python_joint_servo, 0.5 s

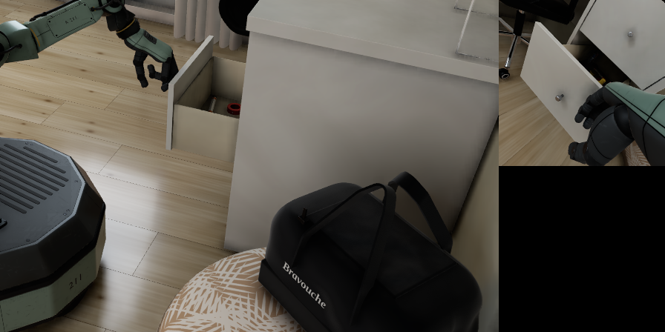R joints 14 -8 110 -27 -76 47, 470 -178 431, 0 -1 -100, 50 -87 1, 36, tips 19 28 148, 31 84 150, 8 83 150, -13 48 80. Torso joints 320. Camera -809 -1072 1271, 75 34 -58, 48 -87 11
arm.servo_j([0.250, -0.139, 1.916, -0.468, -1.322, 0.812])
arm.gripper.move(0.036)
arm.move_thumb(0.019, 0.028, 0.148)
arm.move_index(0.031, 0.084, 0.150)
arm.move_middle(0.008, 0.083, 0.150)
arm.move_ring(-0.013, 0.048, 0.080)
torso.move(0.320)

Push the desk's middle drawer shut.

arm.servo_j([0.510, 0.027, 1.747, -0.341, -1.220, 0.573])
arm.gripper.move(0.042)
arm.move_thumb(0.020, 0.028, 0.148)
arm.move_middle(0.008, 0.094, 0.151)
